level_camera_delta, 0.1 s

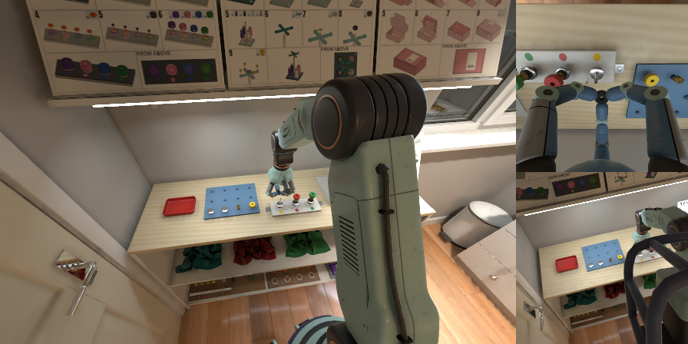R 84 569 502, 0 100 1, -93 0 37, 15, tips 0 -16 132, 14 8 132, -13 7 132. Base. Head -25 42. Camera 666, 0 67 74, 100 0 0

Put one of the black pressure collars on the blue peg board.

R468496515500500500485t500502499i496498497m503498498 B500500500
